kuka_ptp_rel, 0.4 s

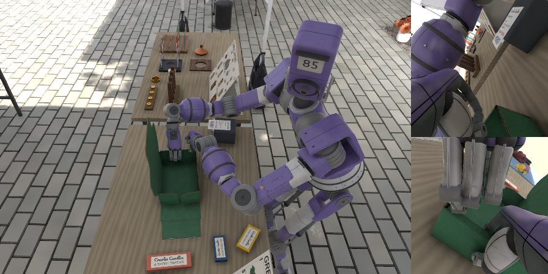R joints 67 30 -25 71 75 -91 -73, 540 -196 37, 0 0 -100, 4 100 0, 3, tips 16 41 121, 20 60 124, 3 59 124, -12 61 121. L joints 81 12 -74 93 53 -42 -30, 484 -190 94, 43 -26 -86, 14 97 -22, 0, tips 17 -40 106, 19 -51 107, 6 -44 68, -10 -41 60. Torso joints 429. Base. Camera 574 856 1108, -12 -73 -67, -99 14 1

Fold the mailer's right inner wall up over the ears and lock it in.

R: GRIP(0.0)
L: PTP_REL {A1 -0.22, A2 0.07, A3 0.00, A4 0.37, A5 -0.42, A6 -0.12, A7 0.31}
